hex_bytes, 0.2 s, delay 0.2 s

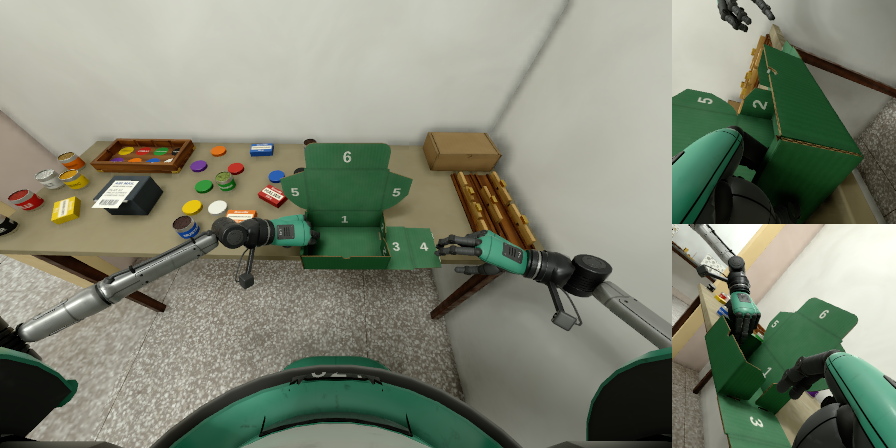R 275 479 255, -54 78 31, -71 -62 32, 66, tips 15 5 124, 24 85 126, 6 88 125, -10 40 66, -21 39 60. L -84 527 344, 14 85 50, -99 17 0, 3, tips 14 -37 123, 20 -55 123, 8 -56 124, -10 -44 56, -22 -42 51. Base. Head 0 49. Camera 1344, 0 80 60, 100 0 0

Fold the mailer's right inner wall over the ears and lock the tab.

81E70A8916827D48737858008158018007EC8008007D9800800800800800800800800800800800800800FFF800800800800800800800800800800800800800800800800800800800800
